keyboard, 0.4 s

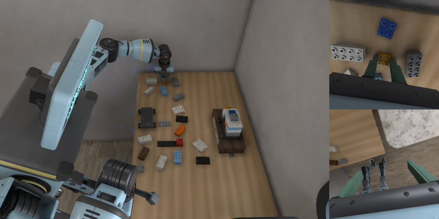R -108 770 295, 0 100 0, -6 0 -100, 110. L 1 1047 1184, 0 100 -1, 100 0 -9, 30. Base. Camera 1066, 0 74 67, 100 0 0

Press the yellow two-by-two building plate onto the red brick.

L> r1 x29
